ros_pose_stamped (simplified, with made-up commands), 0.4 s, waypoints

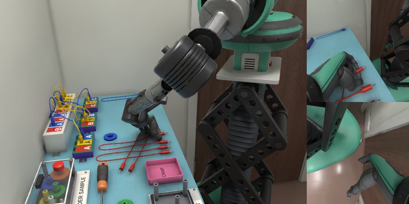R -21 -270 450, -68 -6 -73, 73 -6 -68, 96, tips 15 -12 123, 21 106 124, 4 106 125, -13 107 122, -28 104 102. L 243 210 797, -38 -25 -89, -55 84 0, 3, tips 18 -32 107, 19 -56 109, 6 -43 74, -10 -40 66, -21 -39 59. Base. Camera -103 953 1319, 40 -81 -42, -90 -43 -3
right_pose: {position: {x: -0.0214, y: -0.2704, z: 0.4497}, orientation: {x: -0.670, y: -0.646, z: 0.284, w: 0.232}}
right_gripper: {position: 0.0960}
right_thumb: {thumb_x: 0.0150, thumb_y: -0.0121, thumb_z: 0.1230}
right_index: {index_x: 0.0211, index_y: 0.1057, index_z: 0.1242}
right_middle: {middle_x: 0.0040, middle_y: 0.1064, middle_z: 0.1253}
right_ring: {ring_x: -0.0125, ring_y: 0.1067, ring_z: 0.1216}
right_little: {little_x: -0.0282, little_y: 0.1044, little_z: 0.1022}
left_pose: {position: {x: 0.2432, y: 0.2104, z: 0.7968}, orientation: {x: 0.277, y: -0.932, z: 0.067, w: 0.222}}
left_gripper: {position: 0.0030}
left_thumb: {thumb_x: 0.0178, thumb_y: -0.0316, thumb_z: 0.1067}
left_index: {index_x: 0.0190, index_y: -0.0559, index_z: 0.1086}
left_middle: {middle_x: 0.0063, middle_y: -0.0433, middle_z: 0.0738}
left_ring: {ring_x: -0.0097, ring_y: -0.0402, ring_z: 0.0661}
left_little: {little_x: -0.0210, little_y: -0.0392, little_z: 0.0593}
base: {forward: 0.0000, left: 0.0000, turn_left: 0.000}

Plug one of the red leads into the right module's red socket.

right_thumb: {thumb_x: 0.0149, thumb_y: -0.0120, thumb_z: 0.1231}
right_index: {index_x: 0.0211, index_y: 0.1056, index_z: 0.1243}
right_middle: {middle_x: 0.0039, middle_y: 0.1063, middle_z: 0.1253}
right_ring: {ring_x: -0.0126, ring_y: 0.1067, ring_z: 0.1216}
left_pose: {position: {x: 0.2431, y: 0.2104, z: 0.7964}, orientation: {x: 0.277, y: -0.932, z: 0.068, w: 0.222}}
left_gripper: {position: 0.0006}
left_thumb: {thumb_x: 0.0177, thumb_y: -0.0345, thumb_z: 0.1049}
left_index: {index_x: 0.0188, index_y: -0.0527, index_z: 0.1056}
left_middle: {middle_x: 0.0063, middle_y: -0.0432, middle_z: 0.0708}
left_ring: {ring_x: -0.0097, ring_y: -0.0402, ring_z: 0.0631}
left_little: {little_x: -0.0210, little_y: -0.0392, little_z: 0.0563}
